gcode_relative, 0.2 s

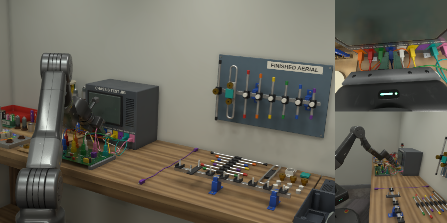R 315 694 61, 52 53 -67, 72 -70 0, 12. Base. Camera 98 -1245 644, 26 94 -24, 97 -25 4

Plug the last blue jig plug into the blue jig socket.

G91 G1 X3.7 Y4.1 Z0.0 A0.3 B-0.5 C0.1 S0.0
